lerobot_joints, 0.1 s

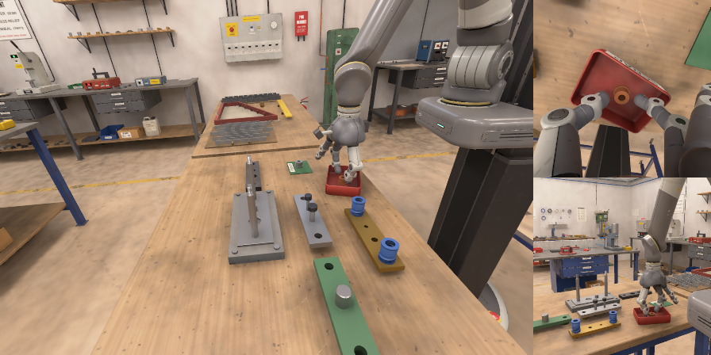R joints -35 24 -20 132 10 31 66, 431 117 896, 0 0 -100, 30 -95 0, 38, tips 0 -32 176, 30 120 162, 0 29 178, -30 124 157. Torso joints 783. Camera 591 803 1261, 10 -87 -48, -99 -8 -7
{"j1.pos": -35.5, "j2.pos": 23.8, "j3.pos": -19.6, "j4.pos": 132.1, "j5.pos": 10.0, "j6.pos": 30.6, "j7.pos": 66.0, "grip.pos": 25, "thumb_x.pos": 0.0, "thumb_y.pos": -32.1, "thumb_z.pos": 176.2, "index_x.pos": 30.3, "index_y.pos": 119.5, "index_z.pos": 161.5, "middle_x.pos": 0.0, "middle_y.pos": 29.4, "middle_z.pos": 178.3, "ring_x.pos": -30.3, "ring_y.pos": 124.0, "ring_z.pos": 157.4, "t1.pos": 783.2}

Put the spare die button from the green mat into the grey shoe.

{"j1.pos": -35.7, "j2.pos": 21.3, "j3.pos": -21.1, "j4.pos": 131.4, "j5.pos": 6.7, "j6.pos": 34.2, "j7.pos": 65.0, "grip.pos": 25, "thumb_x.pos": 0.0, "thumb_y.pos": -32.0, "thumb_z.pos": 176.3, "index_x.pos": 30.3, "index_y.pos": 122.8, "index_z.pos": 158.3, "middle_x.pos": 0.0, "middle_y.pos": 29.2, "middle_z.pos": 178.4, "ring_x.pos": -30.3, "ring_y.pos": 124.4, "ring_z.pos": 157.1, "t1.pos": 783.2}
